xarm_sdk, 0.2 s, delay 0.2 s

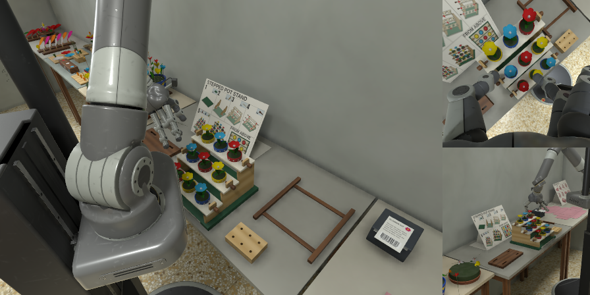R 204 460 312, 48 -14 -87, -29 -96 0, 69, tips 0 -47 176, 30 125 157, 0 46 178, -30 119 162. Base. Camera 185 -384 856, 15 76 -63, 97 -25 -6
arm.set_servo_cartesian([203.6, 459.7, 312.3, 180.0, -30.1, -16.6])
arm.set_gripper_position(388)
arm.move_thumb(0.0, -47.2, 175.9)
arm.move_index(30.3, 124.7, 157.0)
arm.move_middle(0.0, 45.6, 178.2)
arm.move_ring(-30.3, 118.6, 162.2)
base.move(0.0, 0.0, 0.0)

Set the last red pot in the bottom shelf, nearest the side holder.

arm.set_servo_cartesian([203.5, 460.2, 348.4, 180.0, -30.1, -16.7])
arm.set_gripper_position(672)
arm.move_thumb(0.0, -73.2, 176.2)
arm.move_index(30.3, 124.4, 157.0)
arm.move_middle(0.0, 70.8, 178.3)
arm.move_ring(-30.3, 124.3, 156.5)
